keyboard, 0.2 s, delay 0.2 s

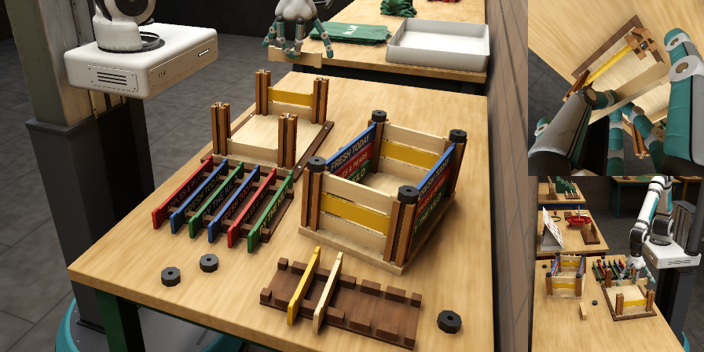R 82 343 1219, 0 100 0, -43 0 -90, 4, tips 0 -10 146, 89 -29 145, 6 8 146, -6 8 146, -100 -33 140. Base. Camera 558, 0 51 86, 100 0 0

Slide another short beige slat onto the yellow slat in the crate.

> a1 f4 w2 z2
